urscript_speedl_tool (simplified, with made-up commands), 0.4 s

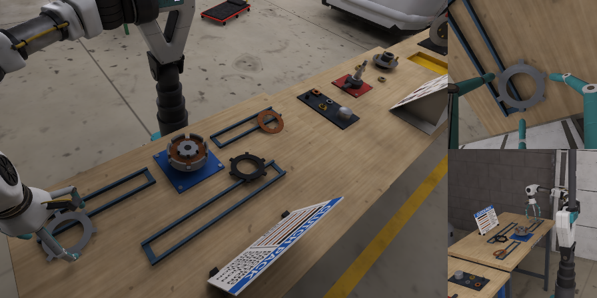R -340 577 212, -10 99 14, -32 10 -94, 124, tips 0 -69 200, 59 34 200, -59 34 200. Base. Camera 621, 6 76 65, 100 -8 0

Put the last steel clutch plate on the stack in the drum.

speedl(in_tool([0.003, -0.008, 0.036, 0.00, 0.00, 0.00]), a=5)
rq_move(74)
set_thumb([0.000, 0.000, 0.000])
set_index([0.000, 0.000, 0.000])
set_middle([0.000, 0.000, 0.000])
set_base([0.000, 0.000, 0.000])
